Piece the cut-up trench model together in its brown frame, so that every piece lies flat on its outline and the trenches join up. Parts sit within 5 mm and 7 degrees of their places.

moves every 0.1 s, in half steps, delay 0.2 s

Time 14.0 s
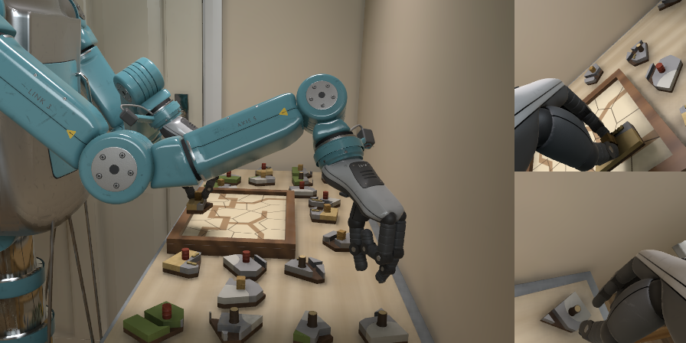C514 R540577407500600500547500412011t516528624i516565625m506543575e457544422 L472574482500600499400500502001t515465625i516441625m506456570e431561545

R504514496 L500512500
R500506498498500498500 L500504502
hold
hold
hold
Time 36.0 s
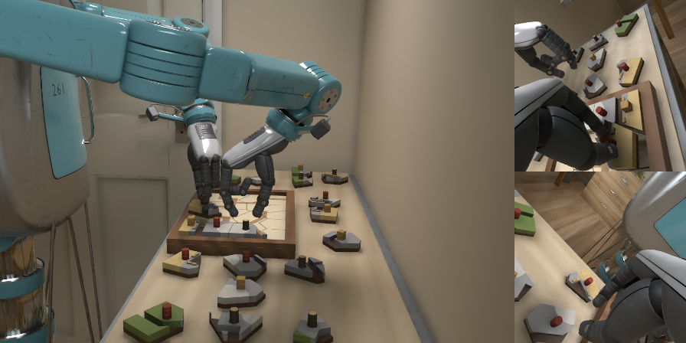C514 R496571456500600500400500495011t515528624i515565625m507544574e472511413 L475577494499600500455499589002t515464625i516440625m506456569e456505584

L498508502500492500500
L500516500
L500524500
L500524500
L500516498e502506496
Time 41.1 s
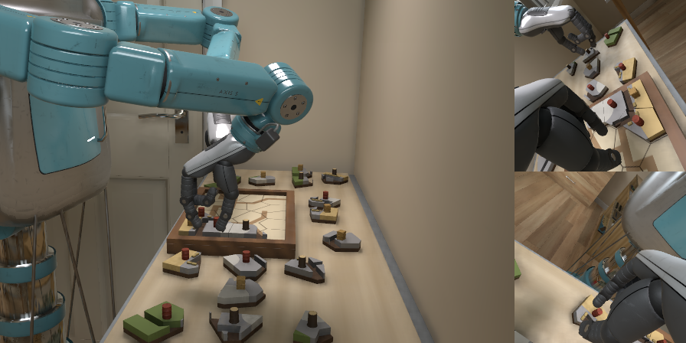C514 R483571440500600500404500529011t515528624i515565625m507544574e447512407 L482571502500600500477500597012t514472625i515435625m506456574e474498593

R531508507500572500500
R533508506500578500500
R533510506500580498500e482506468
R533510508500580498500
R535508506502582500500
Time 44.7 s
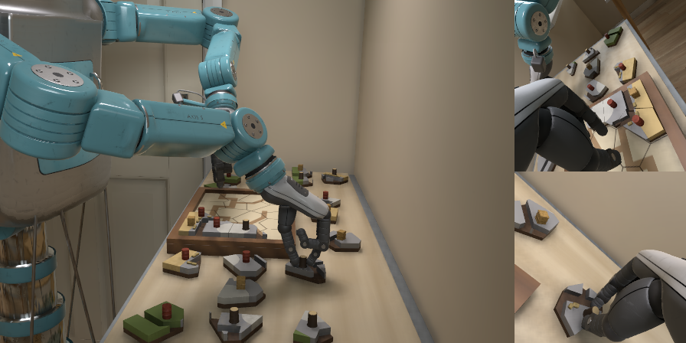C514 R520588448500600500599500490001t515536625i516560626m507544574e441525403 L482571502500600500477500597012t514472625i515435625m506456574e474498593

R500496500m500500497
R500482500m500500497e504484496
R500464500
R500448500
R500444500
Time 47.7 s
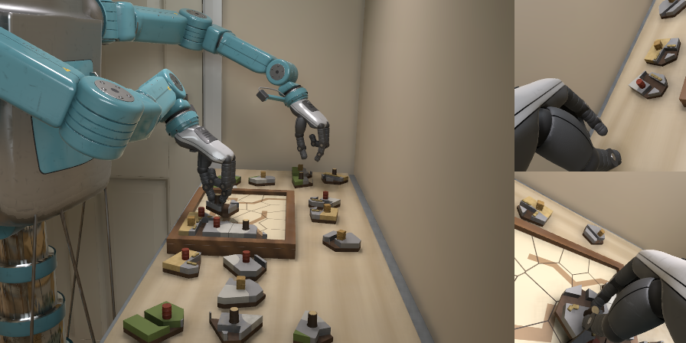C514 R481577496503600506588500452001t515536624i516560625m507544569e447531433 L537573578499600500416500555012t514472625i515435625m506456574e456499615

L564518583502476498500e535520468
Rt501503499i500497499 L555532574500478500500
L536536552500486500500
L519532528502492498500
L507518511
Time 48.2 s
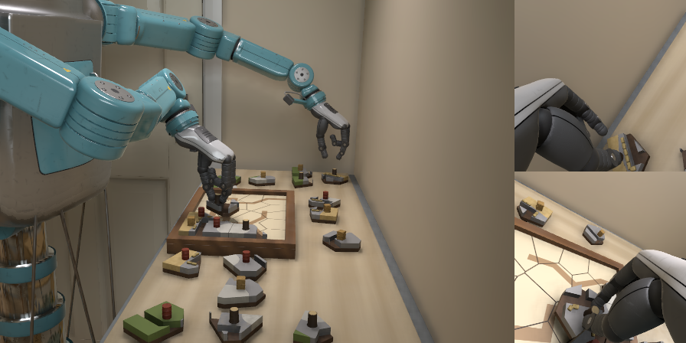C514 R482577496503600506588500452001t515536624i516560625m507544569e447532433 L552579598499600499407500537012t514472625i515435625m506456574e464505606

L502506504
hold
hold
R500504500 L502504498
R500510500502500498500 L502510500t501495499i500502500
R500518500 L500522500t501493499i501504500
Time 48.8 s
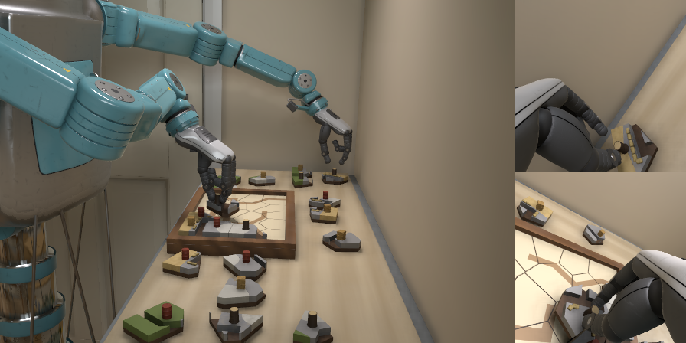C514 R482577496503600506588500452001t516536624i516560625m507544569e447532433 L553581599500600500407500536012t514472625i515435625m506456574e465507605

R498522498504498498500 L500530500i500504500
R498522498 L502528498t500496500i500504500
R498516498502500498500 L500522498t500497500i500504500
R498510496 L500512498t500497500i501504500
R495504494 Lt500496500i500501500
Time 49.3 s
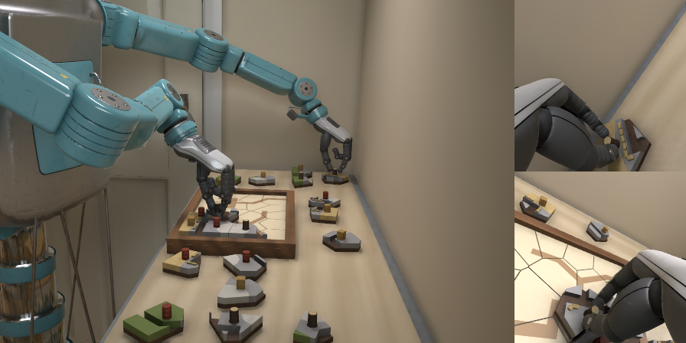C514 R481582496505600508588499453001t516536624i516560625m507544569e445534431 L553587599500600500407500536003t515465624i515439625m506456574e467512602

R496502496 L500502500t500498499i500502499
R496500498 Li500503499m500500498
R498500498 L500500500m500500497
L500496500
L500480500i500502499m500500497
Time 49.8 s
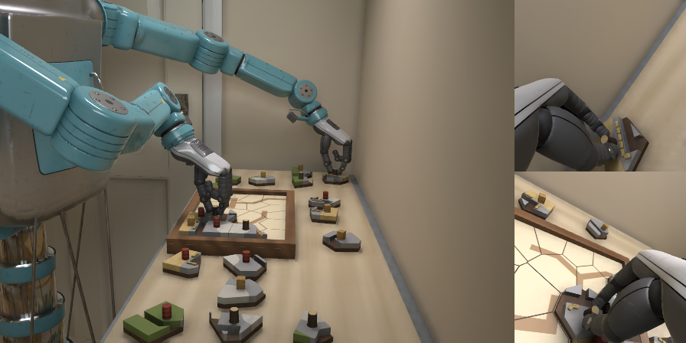C514 R480583495506599508588499452001t516536624i516560625m507544569e445535430 L553588599500600500407500536002t515465624i516440625m506456573e467512602

L500462500
R500500500 L500448500
L500444500
L500456500
L500474500
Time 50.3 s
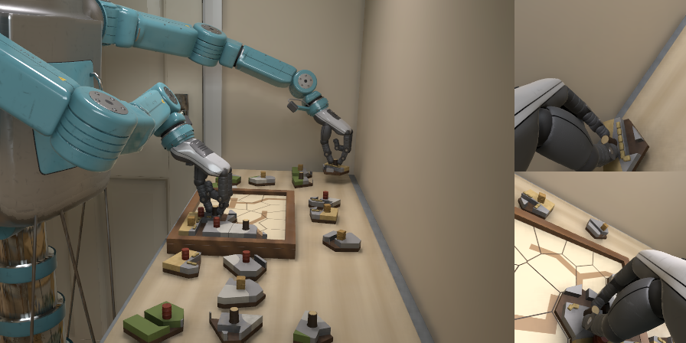C514 R480583495506600508588499452001t516536624i516560625m507544569e445535430 L553578599500600500407500536002t515465624i516441625m506456570e465506606

L500488502e502486500
L500496500e506488497
Le502500500
hold
hold
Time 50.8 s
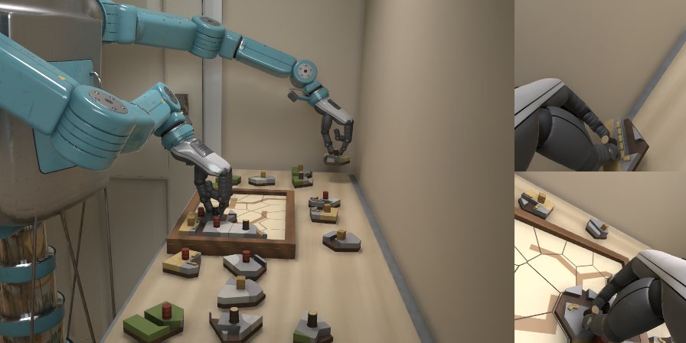C514 R480583495506599508588499452001t516536624i516560625m507544569e445535430 L554575599500600500407500536002t515465624i516441625m506456570e464503606

R500502500t500502500 L496490496500504500500
Rt500501500i500499500 L491482489500514500500
Rt500499500i500501500 L479476476500532500500
R500500500t500499500i500502500 L467478461500548502500
R500492500t500498500i500502500 L456486453500562502500
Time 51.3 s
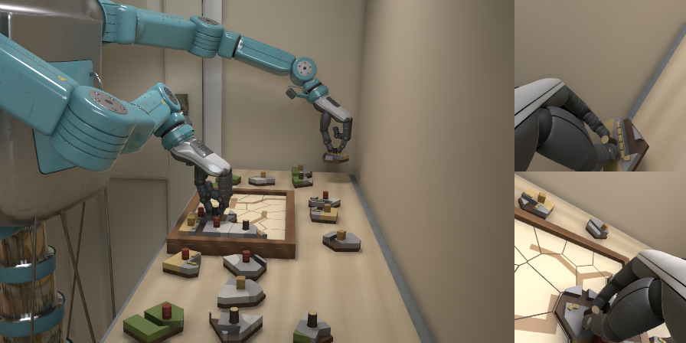C514 R480583495506599508588499452002t516535625i516560625m507544569e445535430 L551572596500600500411500546002t515465624i516441625m506456570e463502608

R500478500t500497500i500503500 L452496447498568500500
R500456500t500494500i499504500m500500501e512478499 L451500445498570500500e505504493
R500442498i500503500m500500502e516470498 L451500445500570502500e513500486
R501452490500502500500m500499503 L451500443500572502500e518502482
R503470475500508500500m499499503 L451502443498572502500e518506480
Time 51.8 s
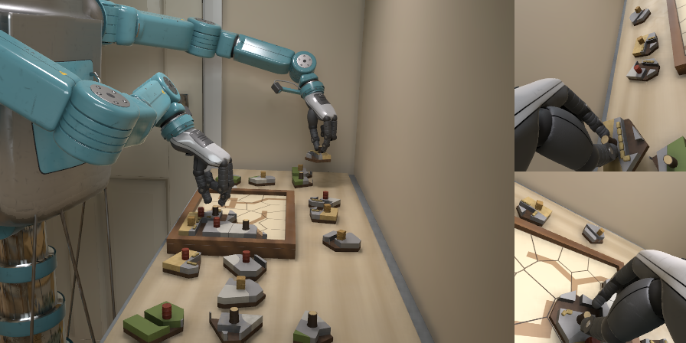C514 R480575495506599508588499452009t515530625i515565625m507544570e447531430 L539570583500600500454500589002t515465624i516441625m506456570e463503608

R510486447498518500500m499500502e504484467 L451500445498570502500e520504478
R515496418496528502500m500501502e508464449 L451500445500570502500
R517500399496532502500e507448437 L453498445500570500500
R516500393496536504500m500500501e504438433 L453500445500570500500
R518500391496536504500e501434436 L451500445500570502500
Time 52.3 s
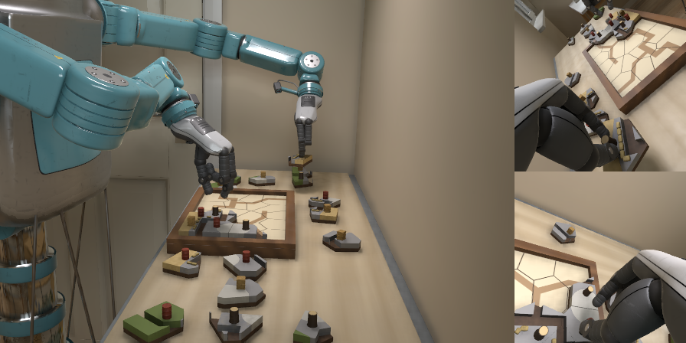C514 R483571478506600506578499437011t515529625i516565625m507544574e448523420 L526570568499600500518500598002t515465624i516441625m506456570e467504603

R518500389498536504500e497432440 L451500445502570502500
R518500389498538504500e491434443 L451500445502570502500
R518498389498538504500e486446449 L451500445500570502500
R518498389496536504500e478470450 L451500445500570500500
R518500391496536504500e472490449 L451500445500570500500
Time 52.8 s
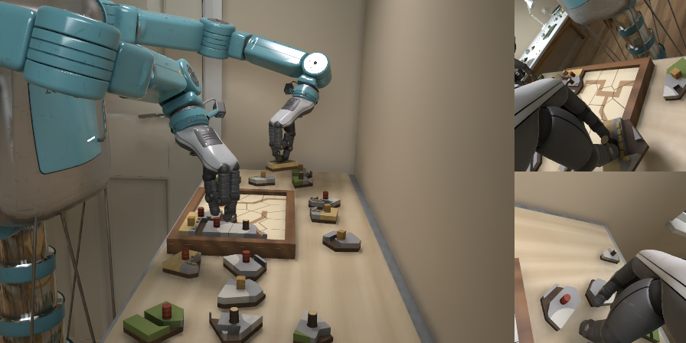C514 R487571449504600502552500415011t515529625i516565625m506543574e447507404 L513570553499600502574499567002t515465624i516441625m506456570e473503595

R518500393498536504500e473496457 L451500443500570502500
R517500399498534504500e476494463 L451500445500570502500t501497499i500501500
R511498422498526502500 L451500445500570500500
R508500449498516502500 L451500445502570500500
R503500475500508500500 L451500445502570500500
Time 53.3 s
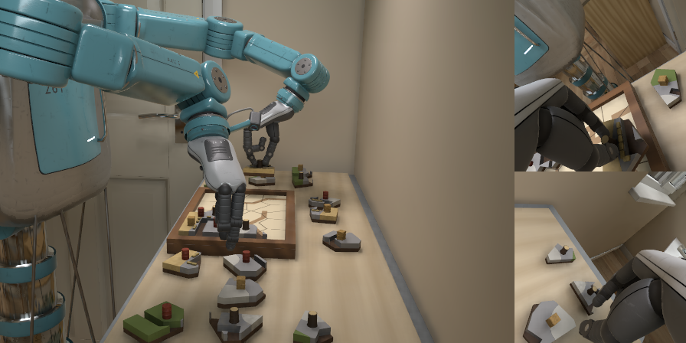C514 R491571422501600500524500403011t515529625i516565625m506543574e440505393 L500570539501600502600499508002t515464624i516440625m506456570e478503584

L451500445500570500500e519494441
R500500500 L451500445500570500500
L451498445500568500500
L451500445500568502500e512494432
L451500445500570500500e511478424
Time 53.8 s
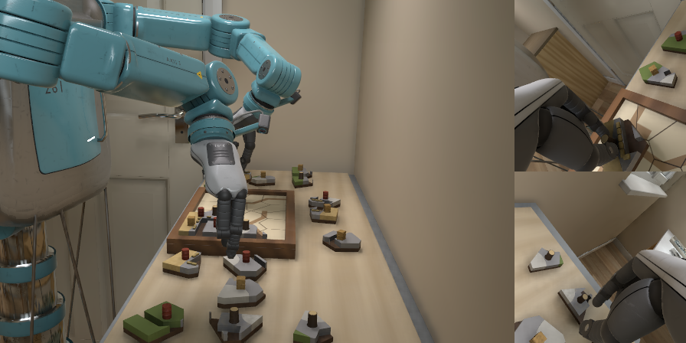C514 R492571419501600500520500402011t515529625i516565625m506543574e439505392 L487570524502600502584499446002t516464624i516440625m506456570e483502569

L452500447500570500500e507476425
L454504451500564500500e502490429
L463518460500552500500
L474532471500536500500
L486532485500520500500
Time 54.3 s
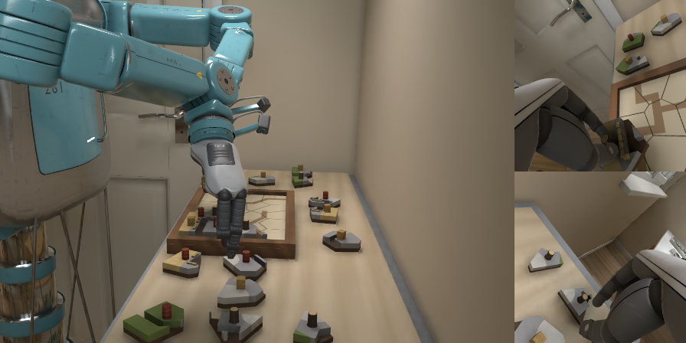C514 R492571419501600500520500402011t515529625i516565625m506543574e439505392 L475572511503600501539499408002t516464624i516440625m506456570e484499551

L495526494
hold
hold
hold
L500500500
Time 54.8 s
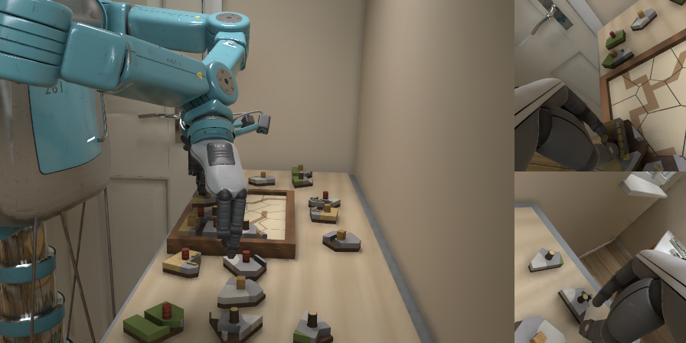C514 R492571419501600500520500402011t515529625i516565625m506543574e439505392 L473577509503600500530499405002t516464624i516440625m506456570e484503547

hold
L502500500504502500500
L502500498508504499500t500499500i500503499
L500504496508506499500
L500510498508506499500
L502518500
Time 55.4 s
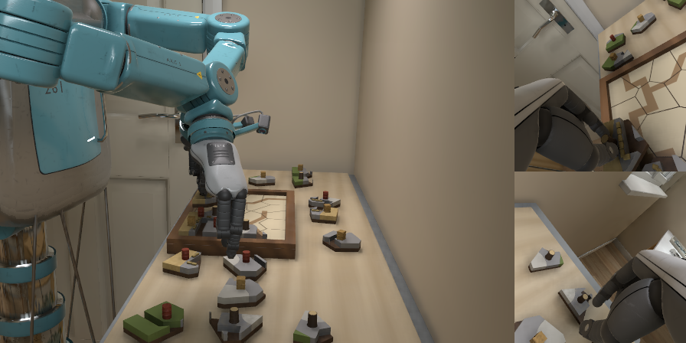C514 R492571419501600500520500402011t515529625i516565625m506543574e439505392 L473577508504600504528503404002t515465624i516440625m506456570e483503544

L500524500
L500522498502500500500
L500514498
L497508494500500500500
L495504493
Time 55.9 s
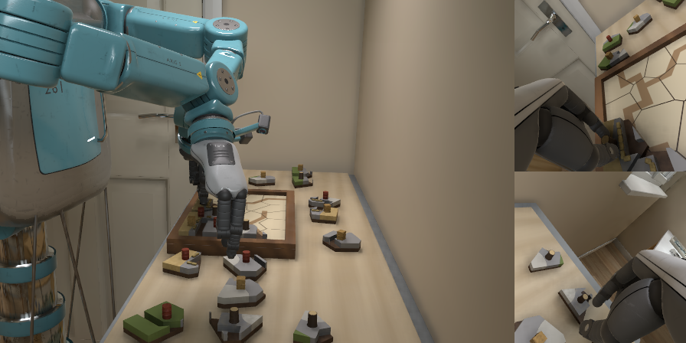C514 R492571419501600500520500402011t515529625i516565625m506543574e439505392 L473582508504600508527506404002t515465624i516441625m506456570e482507542

L495500493
L495500494
Lt500498500
hold
hold
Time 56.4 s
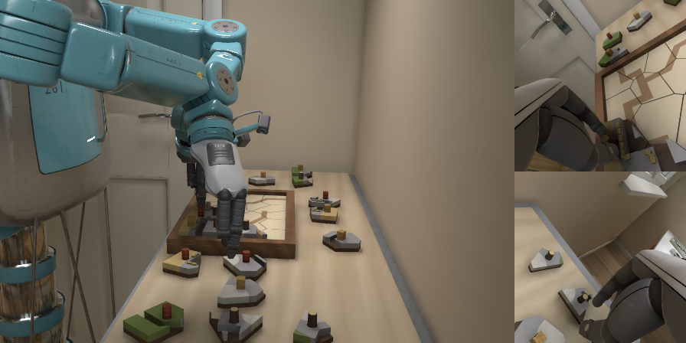C514 R492571419501600500520500402011t515529625i516565625m506543574e439505392 L472583507504600507527506404002t516465624i516440625m506456570e482507541

R496500480 L500502498t500499500i500501500
R491500461 Lt500500499i500501500
R489500453 Lt500501500i500499500
R489500457 L500498500t500502500i500499500
R495500474 L500488500t500503500i500498499
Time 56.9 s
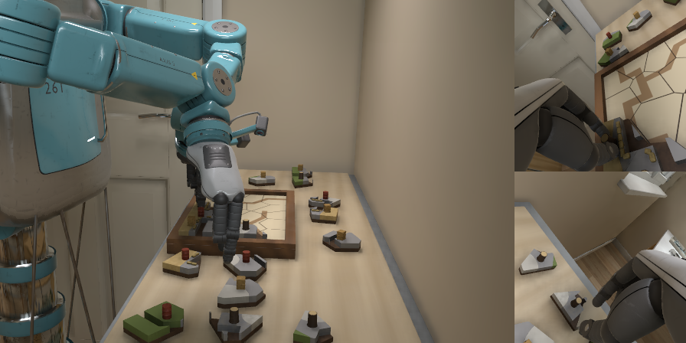C514 R490571413501600500520500402011t515529625i516565625m506543574e435504387 L472583507504600507527506404002t516465624i515439625m506456570e482507540

L502472500t500504500i500497500
L502460500e505470506
L504456500500496500500t500504500m500500501e505468506
L512470497500480500500m500500502
L523488491500462502500m500501503
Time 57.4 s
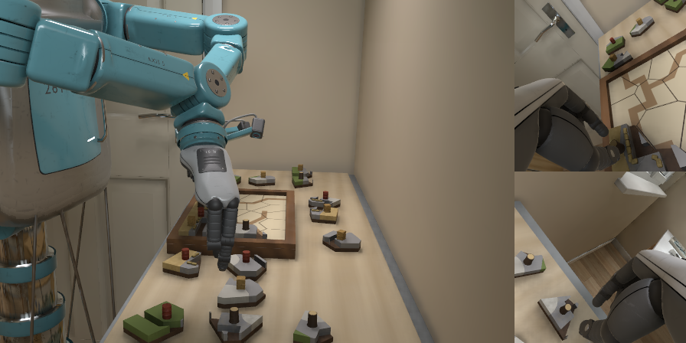C514 R490571409501600500520500402011t515529625i516565625m506543574e433504385 L473575507504600507528506404008t515469624i516436625m506456570e483502541

R500500500 L537498486498444502500i500499500m500501503
L546500483498428500500t500501500m500500502
L550500480498422500500m500500502e499512506
L552500480498420500500e498510504
L552500480498420498500i499500500e500510504
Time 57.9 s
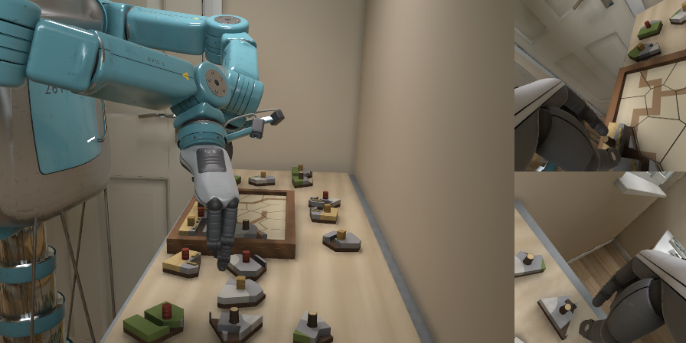C514 R490571409501600500520500402011t515529625i516565625m506543574e433504385 L482574503499600507573505432011t515471624i516435625m506456573e483505543

L550502480498420498500e499512508
L552500480498420498500e499512510
L552500482500420498500e499510512
L550502482500420498500e502510518
L550500480498420498500e503506524
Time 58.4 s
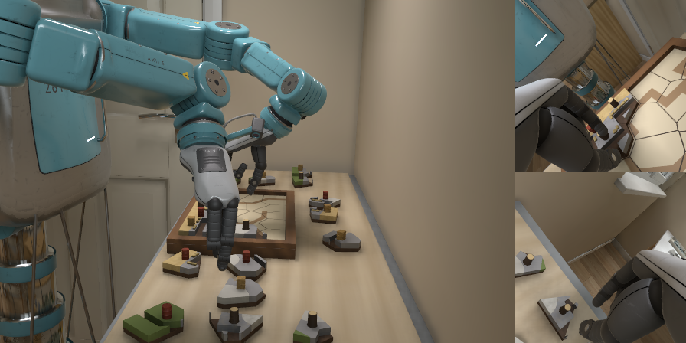C514 R489571409501600500520500402011t515529625i516565625m506543574e433504385 L496574497496600504600504500011t515471624i515435625m506457574e483508545

L550500480498420498500
L550498482500420496500
L550500482500420496500
L550500480500420498500e501496544
L550502480500420498500e501492542
